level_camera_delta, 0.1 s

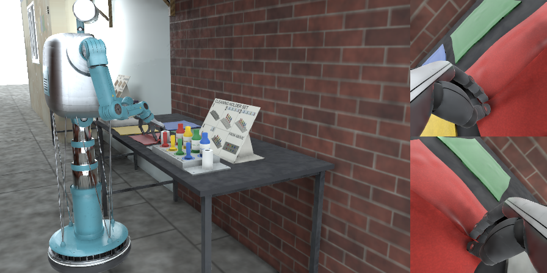R -280 511 2183, 0 100 0, 85 0 52, 3, tips 17 40 122, 22 58 125, 4 58 124. L -385 511 2352, 0 100 0, -86 0 -52, 1, tips 18 -42 122, 22 -58 125, 5 -57 123. Base. Camera 532, 0 22 98, 100 0 0

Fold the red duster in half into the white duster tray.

R500487499500500500497t501519492i499485494m500493498 L500486500500500500499t501482492i498515494m500505498
